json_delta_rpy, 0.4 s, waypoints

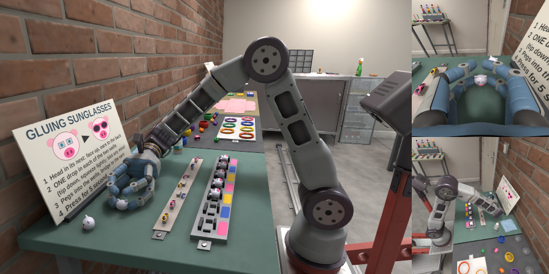R 784 225 30, 0 98 -22, 100 0 0, 7, tips 18 -13 145, 18 10 144, -18 20 147, -18 -19 146. Camera 522 652 332, 17 -93 -32, -98 -18 1

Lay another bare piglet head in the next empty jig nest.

{"arm": {"position": {"x": -18.0, "y": 1.3, "z": 30.7}, "rotation": {"roll": -7.0, "pitch": 10.4, "yaw": 0.1}, "grip": 0.04, "thumb": {"thumb_x": 0.0, "thumb_y": 1.0, "thumb_z": 0.0}, "index": {"index_x": 0.0, "index_y": -0.1, "index_z": 0.0}, "middle": {"middle_x": 0.0, "middle_y": -9.3, "middle_z": -2.5}, "ring": {"ring_x": 0.0, "ring_y": 8.9, "ring_z": -3.0}}}
